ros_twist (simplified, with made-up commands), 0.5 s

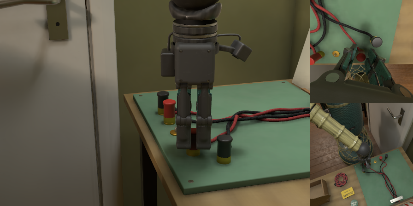R 601 -48 39, 0 0 -100, -39 -92 0, 33. Camera 355 -621 323, 29 89 -36, 95 -31 -2

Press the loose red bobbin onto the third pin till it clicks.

twist: {linear: {x: 0.001, y: 0.001, z: -0.006}, angular: {x: 0.00, y: 0.00, z: 0.00}}
gripper: {position: 0.008}
